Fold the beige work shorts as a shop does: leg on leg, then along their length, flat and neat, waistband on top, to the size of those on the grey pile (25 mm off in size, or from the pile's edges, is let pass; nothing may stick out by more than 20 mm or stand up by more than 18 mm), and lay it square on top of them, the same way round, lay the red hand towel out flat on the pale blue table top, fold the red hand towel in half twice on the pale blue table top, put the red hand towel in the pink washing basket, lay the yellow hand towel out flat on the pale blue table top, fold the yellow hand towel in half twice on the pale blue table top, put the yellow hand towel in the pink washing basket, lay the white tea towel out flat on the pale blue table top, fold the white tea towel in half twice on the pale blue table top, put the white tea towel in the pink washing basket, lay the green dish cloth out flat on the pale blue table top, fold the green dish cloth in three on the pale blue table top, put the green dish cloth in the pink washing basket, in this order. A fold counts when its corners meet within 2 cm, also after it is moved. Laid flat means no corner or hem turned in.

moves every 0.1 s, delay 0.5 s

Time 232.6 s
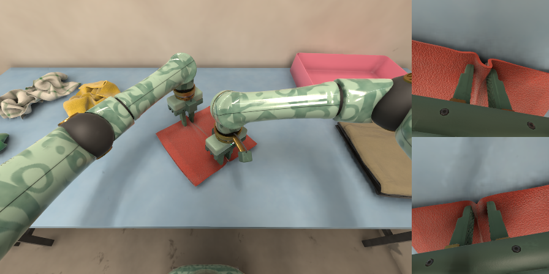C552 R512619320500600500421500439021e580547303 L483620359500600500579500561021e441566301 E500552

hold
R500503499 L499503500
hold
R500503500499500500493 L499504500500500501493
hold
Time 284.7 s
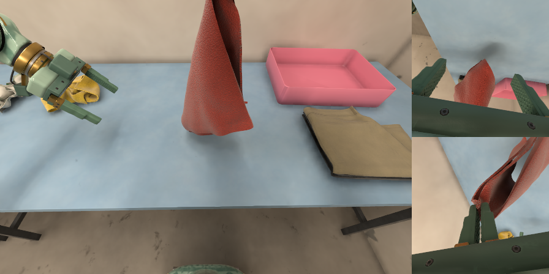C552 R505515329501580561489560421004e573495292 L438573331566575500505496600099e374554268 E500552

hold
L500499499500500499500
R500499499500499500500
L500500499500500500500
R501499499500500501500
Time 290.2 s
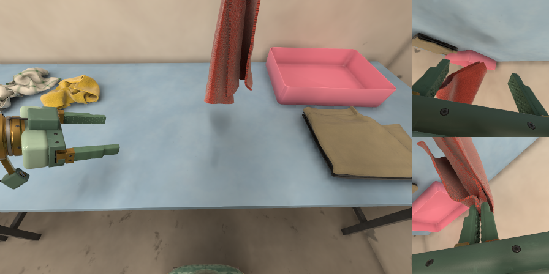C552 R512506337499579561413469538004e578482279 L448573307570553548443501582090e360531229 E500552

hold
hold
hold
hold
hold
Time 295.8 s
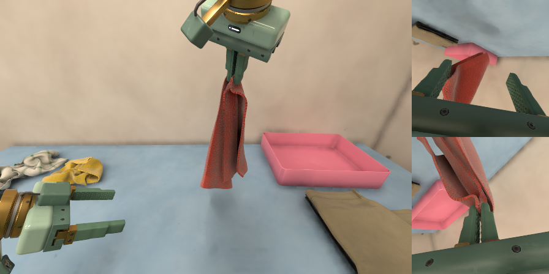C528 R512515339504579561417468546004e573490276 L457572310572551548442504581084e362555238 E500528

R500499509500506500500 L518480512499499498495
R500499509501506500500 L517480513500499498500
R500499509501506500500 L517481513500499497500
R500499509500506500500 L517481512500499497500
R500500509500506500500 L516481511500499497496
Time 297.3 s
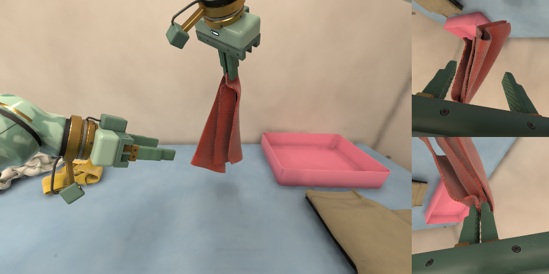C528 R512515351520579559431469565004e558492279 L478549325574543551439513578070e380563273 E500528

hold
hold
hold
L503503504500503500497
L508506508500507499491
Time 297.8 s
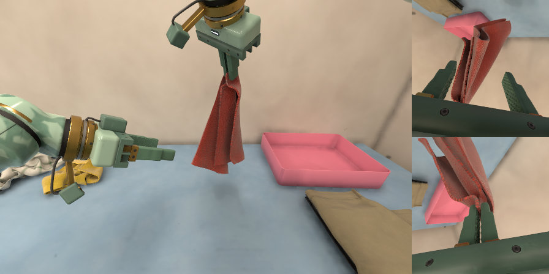C528 R512515351520579559431469565004e558492279 L478549325574543551439513578070e380563273 E500528

L514510512499511498500
L518512513499514498494
L521513512500516498500
L522513510501514498497
L523512509500508499500
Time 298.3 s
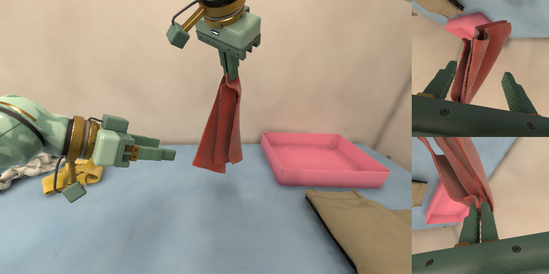C528 R512515351520579559431469565004e558492279 L479550327577543547443513581061e382565274 E500528

L523511508
L520509505
L515506503
L507503501
L502500500
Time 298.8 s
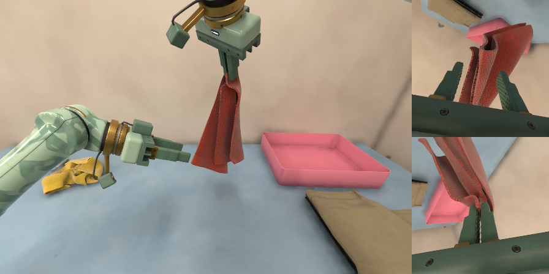C528 R512515351520579559431469565004e558492279 L490557334587541528464515592052e392572281 E500528

hold
hold
hold
hold
hold
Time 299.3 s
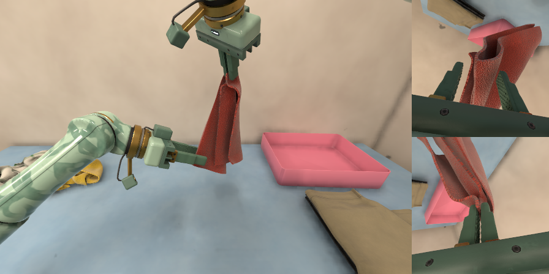C528 R512515351520579559431469565004e558492279 L497560335587541528464515592052e397574284 E500528

hold
hold
hold
hold
hold
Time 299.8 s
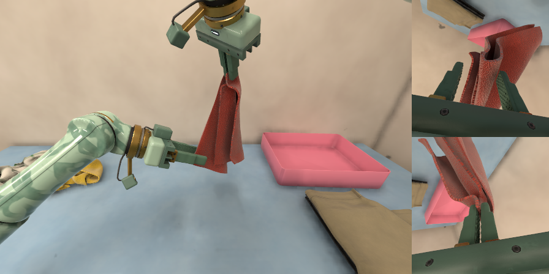C528 R512515351520579559431469565004e558492279 L497560336587541528463515592052e397574284 E500528

hold
hold
hold
hold
hold
hold
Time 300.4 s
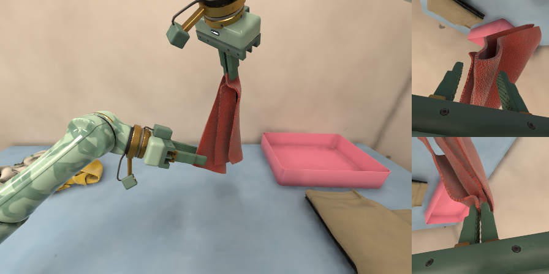C528 R512515351520579559431469565004e558492279 L497560336587541528463515592052e397574284 E500528

hold
hold
hold
hold
hold
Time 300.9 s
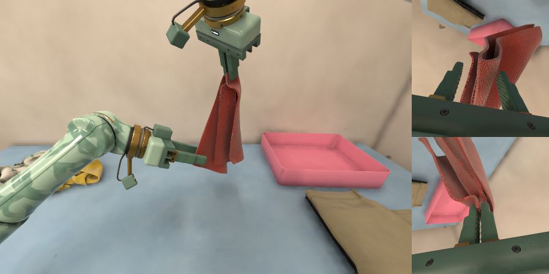C528 R512515351520579559431469565004e558492279 L497560336587541528463515592052e397574284 E500528

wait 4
L500500499501500500492
L500500500501500500480
hold
L500499500500500500487
hold
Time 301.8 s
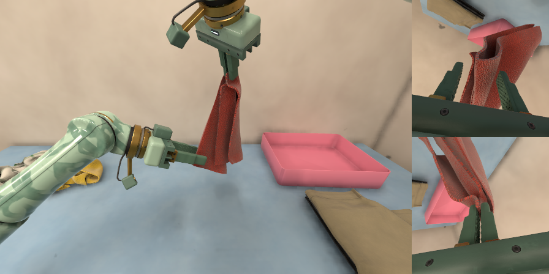C528 R512515351520579559431469565004e558492279 L497560336587541528463515592052e397574284 E500528

L500499500500501500491
L500500500500501500491
L500500500500500500495
L500500500501500500495
hold
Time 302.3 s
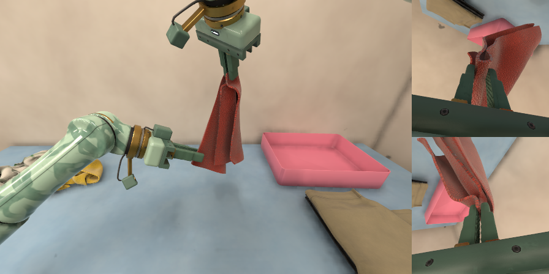C528 R512515351520579559431469565004e558492279 L496560336587541528463514592019e397574284 E500528

hold
hold
hold
hold
hold
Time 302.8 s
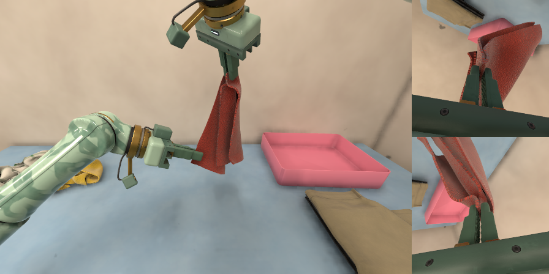C528 R512515351520579559431469565004e558492279 L496560336587541528464514592006e397574284 E500528

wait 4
L501499499
hold
hold
hold
R501501499499498498500 L499498501501500502500
R503503498498495495500 L498498503503500504500
R505506497497492492500 L497497505505501507500
R505507497496490490500 L496496507507502508500
R506508497496488488500 L495495508508502509500
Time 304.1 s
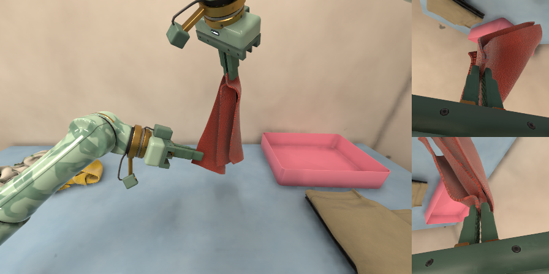C528 R512515351520579559431469565004e558492279 L497560336587541528464514592006e397574284 E500528

R506508497496488488500 L495496508508502509500
R506508497496488488500 L495496508508502510500
R506508497496488488500 L495496508508502510500
R506508497496488488500 L495495508508502509500
R506508497496488488500 L496495508508502509500
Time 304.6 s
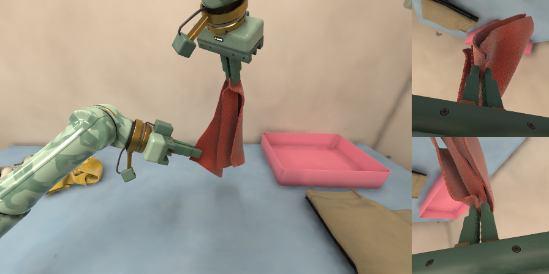C528 R514518350522579558420481557004e561493280 L495559339583547530465502594006e398569287 E500528

R506508496496488488500 L495496508508502509500
R506508497496488489500 L495496508508502509500
R506508497496488489500 L495495508508502509500
R506508497496488488500 L495495509508502509500
R506508497496488488500 L495495509508501509500
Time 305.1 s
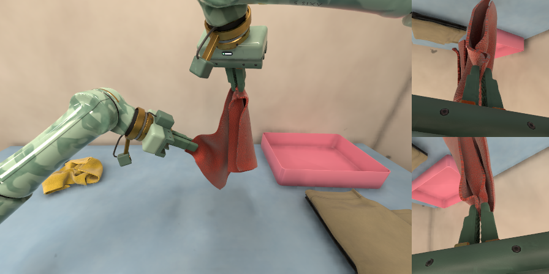C528 R517522349526577558408501539004e564495282 L493558343576555534469485594006e399564289 E500528

R506507497496488488500 L495496508508501509500
R506508497496488488500 L495495508508502510500
R506508497497488488500 L495495508508502509500
R506508497497488489500 L495495509508502509500
R505508497496488489500 L495495508508502509500
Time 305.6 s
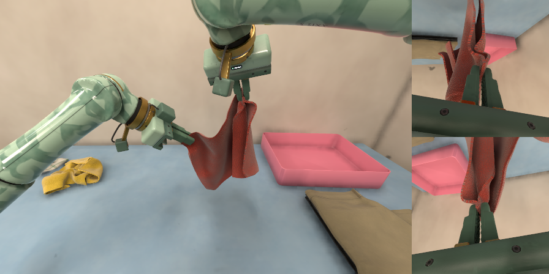C528 R520527348529575559404523517004e568497284 L490556348568562539477467592006e401559291 E500528

R506508497496488488500 L495495508508502509500
R506508497496488488500 L495495508508502509500
R505507497496488488500 L495495509508502509500
R505507497496488488500 L495494509508502509500
R505508497496488488500e508511505 L495495508508502510500
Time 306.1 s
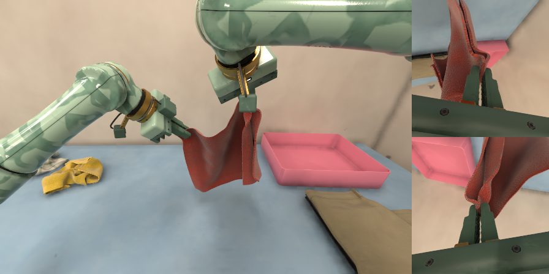C528 R523532346531572561410544494004e572500285 L488554353558567547487451586006e403554293 E500528

R506508498496488488500 L495495508508501510500
R506508498496489489500 L495494509507501509500
R506508497497488489500 L494494509508502509500
R505508497497488488500 L494494508508502509500
R505508497496488488500 L495494508508502509500
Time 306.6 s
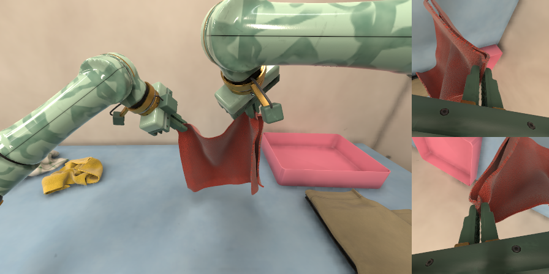C528 R527537345533569564428562470004e577505287 L485551358548568555501437578006e406550295 E500528

R505508497496488488500 L495494509508502509500
R505508497496489489500 L495495508508502509500
R504506498497491491500 L496496506506502507500
R503504498498493493500 L498496504504501505500
R502502499499496496500 L499497503503500503500
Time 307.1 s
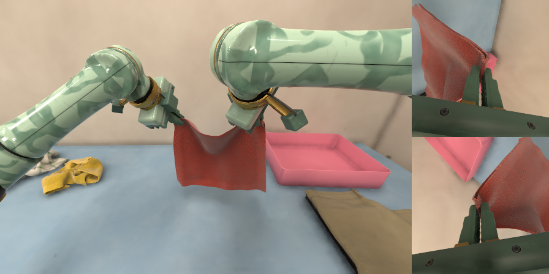C528 R529541344533567567448572454004e581509289 L482549363539568563514429569006e407548295 E500528

R501500499
hold
hold
hold
hold
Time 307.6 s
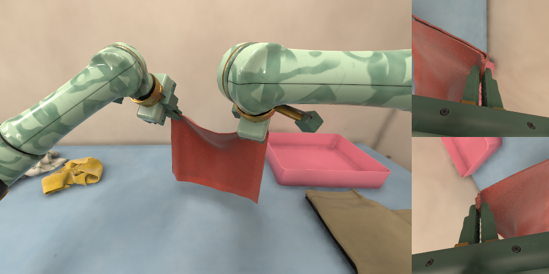C528 R532545343532565569472576442004e584513290 L480546367532565569526424559006e409546296 E500528

hold
hold
hold
hold
hold
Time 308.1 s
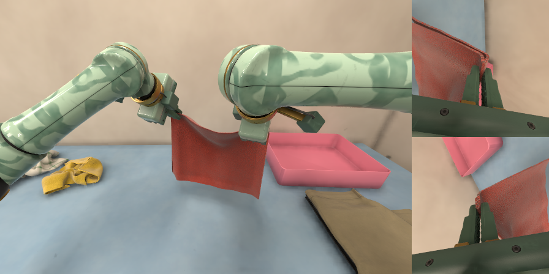C528 R532545343532565569473576441004e584513290 L480546367531564570527423559006e409547296 E500528

hold
hold
hold
hold
hold
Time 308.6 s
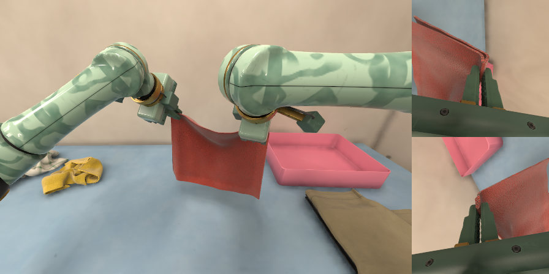C528 R532545343532565569473576442004e584513290 L480546367531564570526423559006e409547296 E500528

hold
hold
hold
hold
hold
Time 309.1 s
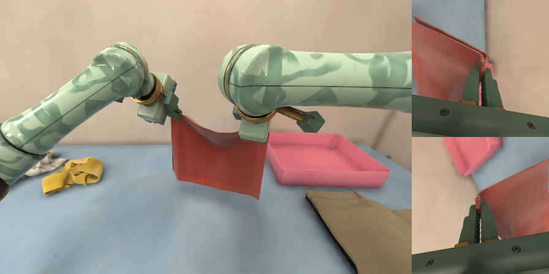C528 R532545343532565569473576442004e584513290 L480546367531564570526423559006e409547296 E500528

hold
hold
hold
hold
hold
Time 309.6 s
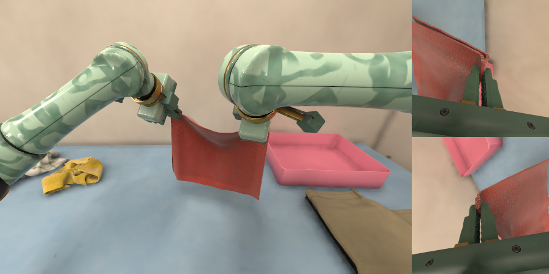C528 R532545343532565569473576442004e584513290 L480546367531564570526423559006e409547296 E500528

E500501
E500516
E500544
E500572
E500587
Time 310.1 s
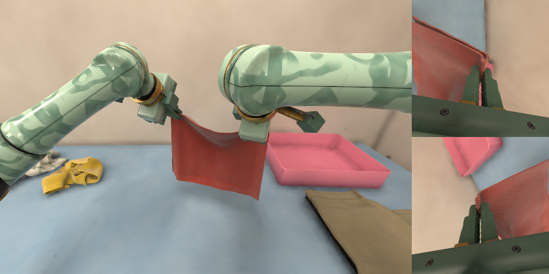C528 R532545343532565569473576442004e584513290 L480546367531564570526423559006e409547296 E500528

E500578
E500551
hold
hold
hold
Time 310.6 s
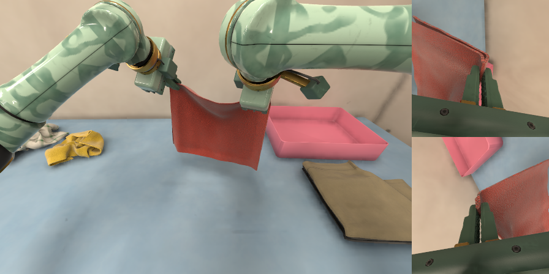C542 R532539345532565569473576441004e584508291 L480541369531564570526423559006e409541298 E500542

hold
hold
hold
R508501506500500499500 L509501509500502500500
R517503514500502499500 L519503521500503500500
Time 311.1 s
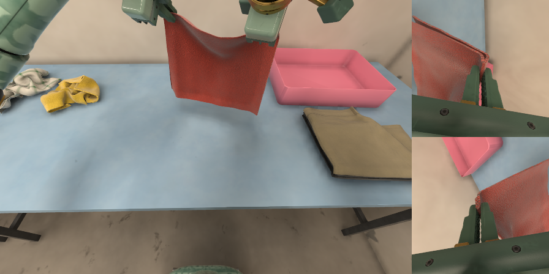C552 R532536347532565569473576441004e584504293 L480537371531564570526423559006e409537300 E500552

R526506522501503499500 L530506532501503499500
R530507525502504499500 L535507538502504499500
R529508524502504499500 L534508538502505499500
R526508520501504499500 L531508534503505499500
R522509516502504498500 L527509528503505499500
R520510513502505498500e505514502 L524510525502505499500
R516511510502504499500e504513502 L521511521502504498500
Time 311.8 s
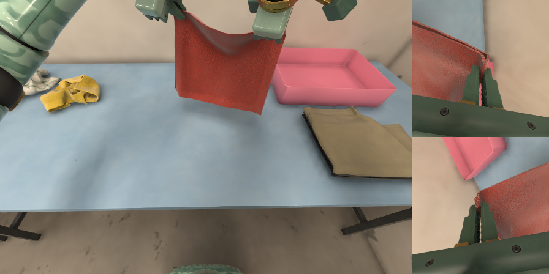C552 R540538354535564569472577443004e589510294 L489539381534564568528423558006e422537304 E500552

R514511508502504499500e503512502 L518512518502504498500
R511512505502504499500 L514512514503505499500
R509513504502505499500 L512513511502505499500
R507512503502505499500 L510513509502505499500
R505513501502504499500 L508513506502505499500e530486490
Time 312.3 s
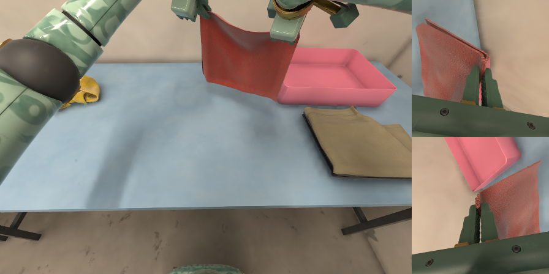C552 R552543364542561567468579447004e593518295 L504544398542562566533422553006e444535305 E500552

R503514499502504499500 L505514502502505499500e519494494
R502514498502504499500 L502514500502504499500e503506501
R497514496501503499500 L498515498501503500500e479527507
R493515492 L493515494e464539509
R488517486 L487517487e455545507
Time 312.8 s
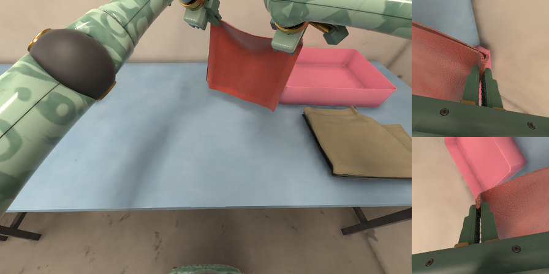C552 R557550367548559565465581453004e593522296 L510552405549559564535420548006e459530302 E500552

R484517480 L483517480
R482517477 L481518476
R482516477498501502500 L481517477498500501500
R482515478497501503500 L482516478497500503500
R482515478497500502500 L483515477497501503500
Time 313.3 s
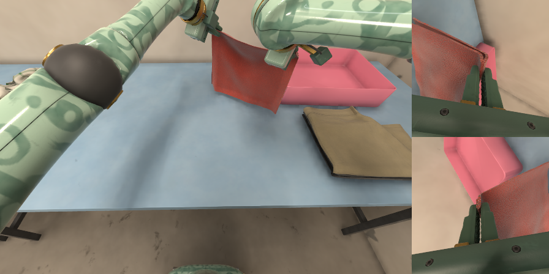C552 R556558365552557563464582456004e592524297 L510560403552558563537419544006e448543304 E500552

R482515478497500502500 L482515477497501502500
R483515479497500503500 L482516479497500502500
R483517479497500503500 L483517480497500503500
R484518480497500503500 L484518480496500503500
R484519480497500502500 L483518480496500503500
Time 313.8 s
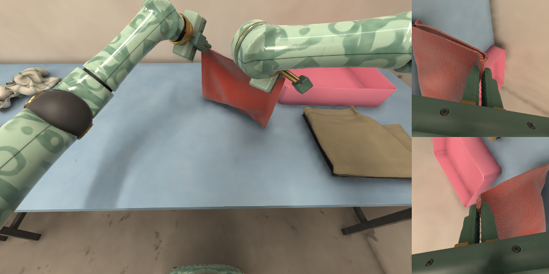C552 R547568354551560561462580454004e586523299 L500569392551560562539420546006e429558302 E500552

R484519480497500503500 L483519480497501503500
R484520481497500503500 L484520481497501503500
R484520481497500503500 L485520481497500502500
R485520480496500503500 L484520481496500502500
R485520480496500503500e487511504 L484520481496500503500
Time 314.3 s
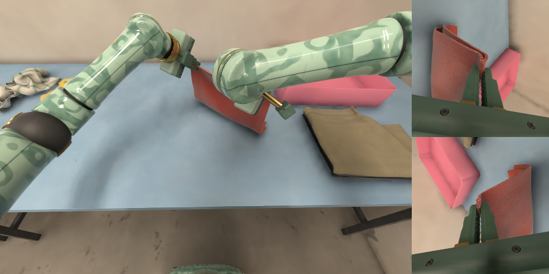C552 R538577343548565558458576450004e579522301 L491578381548566558542425551006e417565297 E500552

R484520480496500503500e486513504 L485520480497500503500
R484520481496500503500 L485520480497500503500
R484520480496500504500 L484519480496500503500
R484520480496500504500 L484520481496500503500
R484519480496500503500 L484520481496500503500
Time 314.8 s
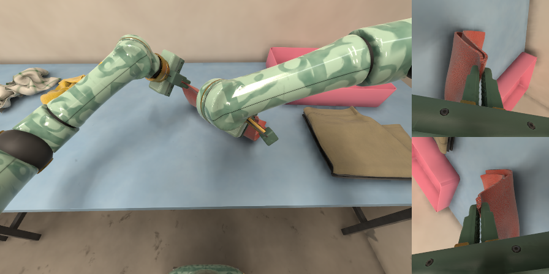C552 R531587334546570555456571446004e573524303 L483588372546570555545429554006e409570292 E500552

R484519480496500503500 L484519480496500504500
R484519480496500504500 L483519480496500504500
R484519480496500504500 L483518480496500503500
R484519479496500503500e484517500 L484518479496501503500
R483518479497500503500e484517500 L483517479496500503500
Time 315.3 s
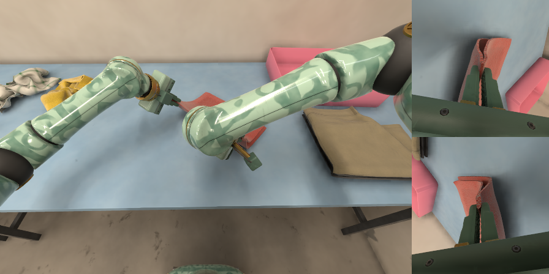C552 R521599322541576550452564441004e564531305 L474600361542576550549435559006e399574284 E500552

R483516479497500503500e484515499 L483517479497500503500
R483515479497500503500 L483516479497500503500
R485513481497500503500 L485512482497500502500
R488510485 L488510486
R493505491498500501500 L493505492499500501500
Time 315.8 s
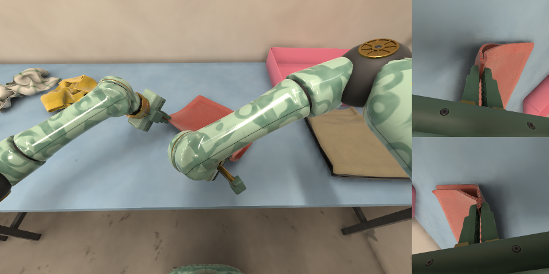C552 R514608313538581545449559437004e557537306 L466609351538581545552441562006e392576278 E500552

R498502496 L497502496
L500500499499500501500
hold
hold
R498499499496500504510 L499499498496500503510
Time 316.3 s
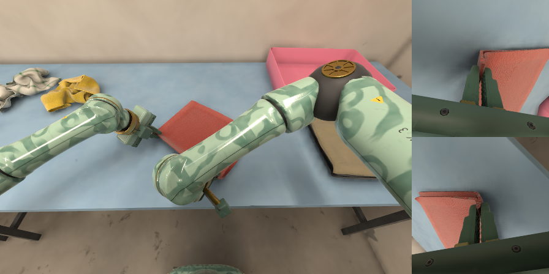C552 R505616303534584541446554435004e549543305 L458617342534584541554446565006e385576271 E500552

R497499497493500507521 L499498497492500506520
R497499497492500508500 L499498497491500508500
R497499496491500508535 L498499497491500508513
R497499496491500508500 L498499496491500507500
R497500496491500507521 L498499496491500507513
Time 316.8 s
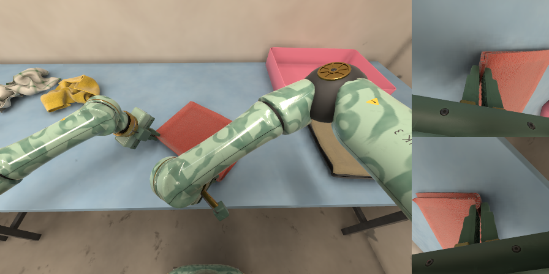C552 R505616302534585540446552434004e550544305 L457618341533585540555448566006e385575271 E500552

R497500496492500507500e516515497 L497499495491500507500
R497500495492500507513 L496499495492500507513
R497500494492500507500 L496499495492500507500
R496500495492500506500 L497499495492500506500
R498500497495500504500 L498499496495500504500
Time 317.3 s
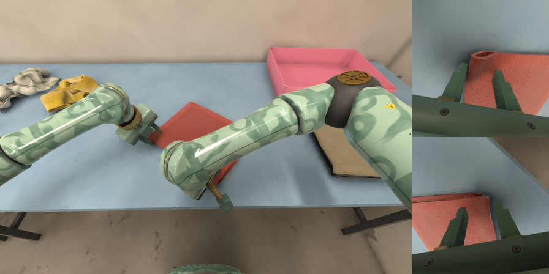C552 R503616301521594526440533428051e560549305 L456617339521594525560467573051e390571279 E500552

L499499498
R500500499
hold
R500498499500500500503 L500498500500500500503
R500488499 L500488500
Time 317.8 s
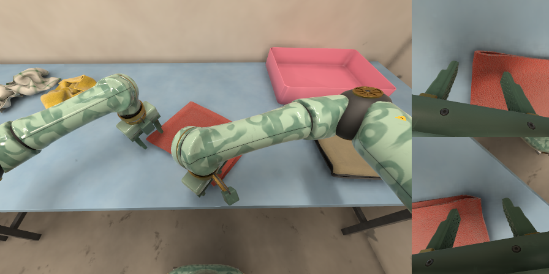C552 R501616298509599512437515424064e567555303 L454617337510599511563485576065e393567284 E500552

R500476500 L501476499500500500503
R500466500 L501466499
R500463500500499499500 L500463499500499499500
R500472500499494499500e500482502 L500472500499493499500
R500485501498487499503 L500484500499487500500
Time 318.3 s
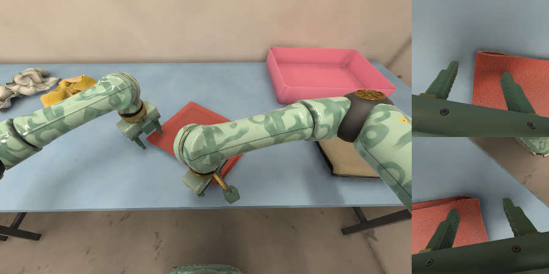C552 R501615298508599511437514424067e567554304 L454617337509599510563486576068e393566285 E500552

R500493503498484500500 L502492499499484500500
R501494505498483500500 L503493498498483500500
R501494507498483500500 L503493497498483500500
R502494509499483499500 L504493498498484500500
R502495511499484499500 L505494497498484500500
